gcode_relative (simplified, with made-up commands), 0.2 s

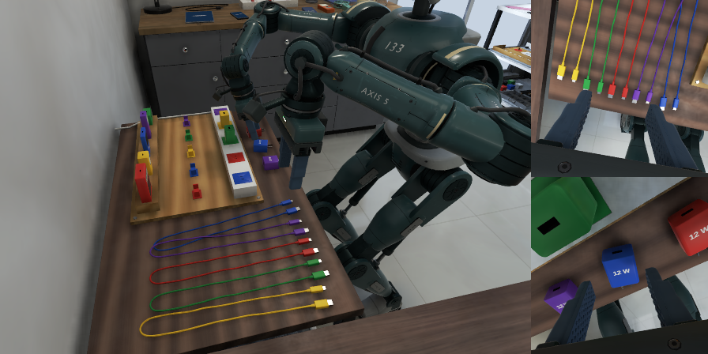R 425 -121 58, -24 9 -97, -32 -95 -1, 53. L 463 323 234, 10 0 -100, 0 -100 0, 56. Base. Camera 633 794 614, -20 -76 -62, -97 25 0

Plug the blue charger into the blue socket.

T1 G91 G1 X0.1 Y0.3 Z-0.3 A-0.1 B0.1 C0.3 S53.0
